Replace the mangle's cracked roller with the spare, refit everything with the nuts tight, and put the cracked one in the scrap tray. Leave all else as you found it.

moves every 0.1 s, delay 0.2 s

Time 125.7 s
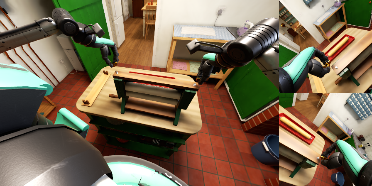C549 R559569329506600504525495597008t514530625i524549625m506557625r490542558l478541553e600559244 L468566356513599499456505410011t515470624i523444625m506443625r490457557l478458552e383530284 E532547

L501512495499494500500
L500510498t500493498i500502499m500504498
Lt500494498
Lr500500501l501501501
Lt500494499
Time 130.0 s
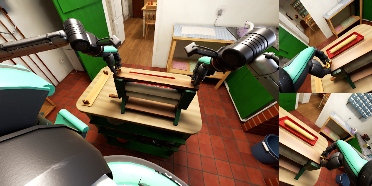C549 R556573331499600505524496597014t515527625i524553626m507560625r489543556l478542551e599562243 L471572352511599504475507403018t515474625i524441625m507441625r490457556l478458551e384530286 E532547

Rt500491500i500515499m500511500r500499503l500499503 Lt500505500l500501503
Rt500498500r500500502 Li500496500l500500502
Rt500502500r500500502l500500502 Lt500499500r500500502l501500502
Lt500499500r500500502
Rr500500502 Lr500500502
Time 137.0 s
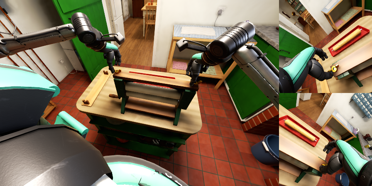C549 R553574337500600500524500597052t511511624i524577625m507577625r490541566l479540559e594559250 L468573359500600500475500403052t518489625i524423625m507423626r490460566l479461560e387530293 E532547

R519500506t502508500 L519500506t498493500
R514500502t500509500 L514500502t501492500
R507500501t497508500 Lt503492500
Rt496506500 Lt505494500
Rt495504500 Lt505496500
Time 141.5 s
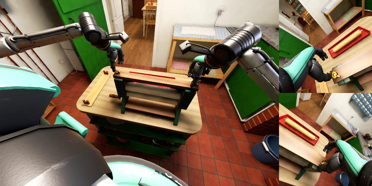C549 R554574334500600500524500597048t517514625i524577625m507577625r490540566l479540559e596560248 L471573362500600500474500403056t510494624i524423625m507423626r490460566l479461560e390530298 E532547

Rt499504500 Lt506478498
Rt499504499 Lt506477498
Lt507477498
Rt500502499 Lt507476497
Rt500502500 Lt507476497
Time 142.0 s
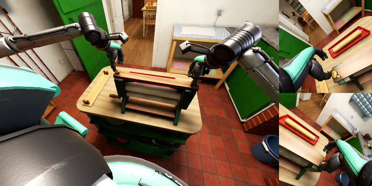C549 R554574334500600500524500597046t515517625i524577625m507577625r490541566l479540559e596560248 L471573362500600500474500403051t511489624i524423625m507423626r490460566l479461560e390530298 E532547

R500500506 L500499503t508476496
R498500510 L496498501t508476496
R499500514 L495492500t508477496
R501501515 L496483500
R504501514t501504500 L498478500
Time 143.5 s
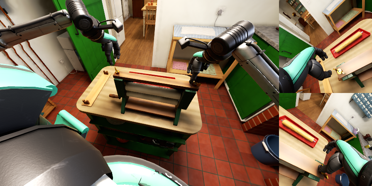C549 R555574341500600500524500597052t517510625i524577625m507577625r490540566l479540559e594558251 L468564361500600500475500403046t515483624i524423625m507423626r490460566l479461560e388529295 E532547

R504500503t496520497
Rt497521497
Rt497521497 L502501503
Rt496521497
R504500504t496522496 L502502503
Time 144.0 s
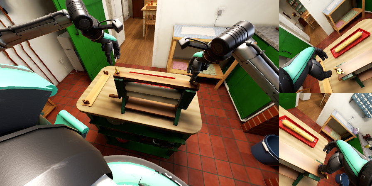C549 R555574341500600500524500597050t516512624i524577625m507577625r490540566l479540559e594559251 L468564361500600500475500403046t515483624i524423625m507423626r490460566l479461560e389529295 E532547

Rt496522496
Rt496523496
hold
Rt496523496
R505500504
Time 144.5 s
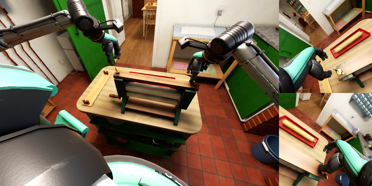C549 R555574341500600500524500597048t516514624i524577625m507577625r490540566l479540559e594559251 L468565361500600500475500403046t515483624i524423625m507423626r490460566l479461560e389529296 E532547

R506500504
Rt495522496
hold
Rt495522495
hold
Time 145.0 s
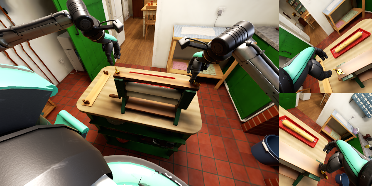C549 R555574341500600500524500597046t516516625i524577625m507577625r490540566l479540559e594559251 L468565361500600500475500403046t515483624i524423625m507423626r490460566l479461560e389529296 E532547

Rt494522495
hold
hold
R502499502t494521495 L501495500t500505500i500495500m500496500
R498497500 L500490498t500510500i500490500m500490500
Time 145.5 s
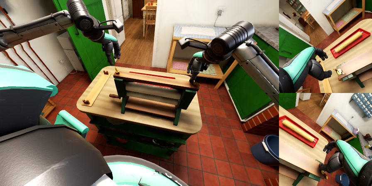C549 R555574341500600500524500597046t516517624i524577625m507577625r490541566l479540559e594559251 L468565361500600500475500403046t515483624i524423625m507423626r490460566l479461560e389529296 E532547

R497491499 L496485492t500515500i500485500m500485500
R498482498t495514496i500501500m500502500 L492482485t500517500i500483500m500483500e494503489
R501475493t494498500i500507500m500507500 L490479481t500518500i500483500m500482500
R501471487t502474504i500512500m500512500 L490480480t500514499i500488499m500486500
R505475479t504465504i500516500m499516500 L491484483i500493499
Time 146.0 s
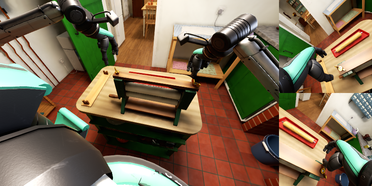C549 R553570340500600500524500597028t510535620i524578625m507578625r490540566l479540559e593557251 L466559356500600500475500403081t515501624i524405626m507405626r490460566l479461560e387530292 E532547

R510480473t505466502i500517500m499518500 L493488488t500503499
R512485469t503474499i500516499m500518500
R513486469e517498482 L500498498
R513487469i500505499e517497482
R512488471e518492481
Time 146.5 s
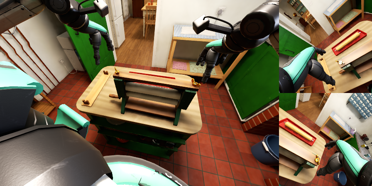C549 R557559328500600500524500597096t515492624i524603625m506603626r490540566l479540559e598555248 L462553351500600501475500403096t515512623i524394624m507394626r490460566l479461560e385530287 E532547

R509490476e517489483
R506492482e513489487
R503496490
R501498497
hold
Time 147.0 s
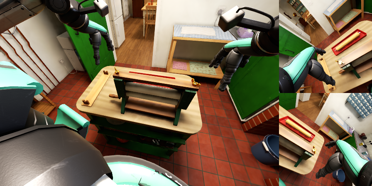C549 R562554316500600500524500597096t515488623i524606624m507607626r490540566l479540559e606551240 L462552350500600500475500403096t515512623i524394624m507394626r490460566l479461560e385530287 E532547

hold
hold
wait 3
L499499499
hold
L499498499
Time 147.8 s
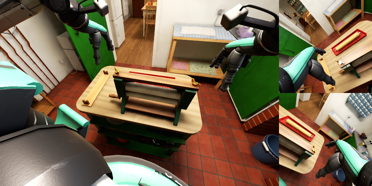C549 R562553316500600500524500597096t515488623i524606624m507607626r490540566l479540559e606551239 L462552350500600500475500403096t515512623i524394624m507394626r490460566l479461560e385530287 E532547

hold
hold
hold
hold
hold
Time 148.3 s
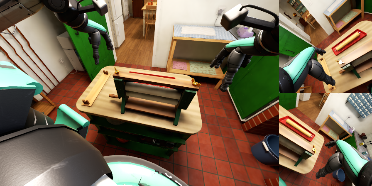C549 R562553316500600500524500597096t515488623i524606624m507607626r490540566l479540559e606551239 L462552350500600500475500403096t515512623i524394624m507394626r490460566l479461560e385530287 E532547

hold
hold
hold
hold
hold
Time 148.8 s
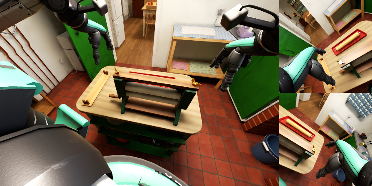C549 R562553316500600500524500597096t515488623i524606624m507607626r490540566l479540559e606551239 L462552350500600500475500403096t515512623i524394624m507394626r490460566l479461560e385530287 E532547

hold
hold
hold
hold
hold
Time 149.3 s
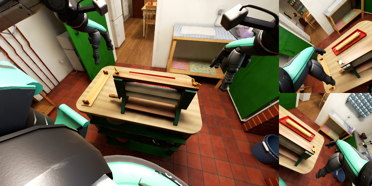C549 R562553316500600500524500597096t515488623i524606624m507607626r490540566l479540559e606551239 L462552350500600500475500403096t515512623i524394624m507394626r490460566l479461560e385530287 E532547

done
